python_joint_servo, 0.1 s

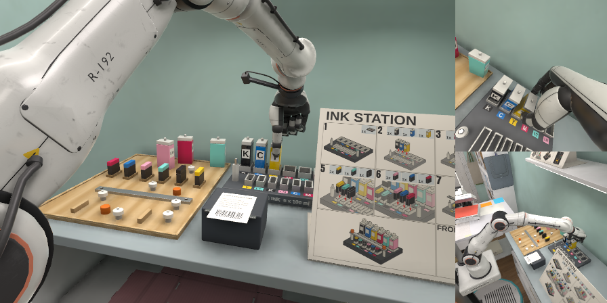R joints 20 39 70 10 45 -44, 809 -192 110, 0 4 -100, 100 -1 0, 29, tips 21 32 177, 21 100 178, 9 63 89, -14 60 80, -31 59 72. Torso joints 472. Base. Camera -72 -251 347, 93 23 -28, 24 -97 2
arm.servo_j([0.347, 0.673, 1.222, 0.177, 0.778, -0.760])
arm.gripper.move(0.029)
arm.move_thumb(0.021, 0.032, 0.177)
arm.move_index(0.021, 0.100, 0.178)
arm.move_middle(0.009, 0.063, 0.089)
arm.move_ring(-0.014, 0.060, 0.080)
arm.move_little(-0.031, 0.059, 0.072)
torso.move(0.472)
base.move(0.000, 0.000, 0.000)

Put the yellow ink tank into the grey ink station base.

arm.servo_j([0.345, 0.666, 1.213, 0.165, 0.795, -0.749])
arm.gripper.move(0.031)
arm.move_thumb(0.021, 0.030, 0.177)
arm.move_index(0.021, 0.102, 0.178)
arm.move_ring(-0.014, 0.061, 0.080)
arm.move_little(-0.030, 0.059, 0.073)
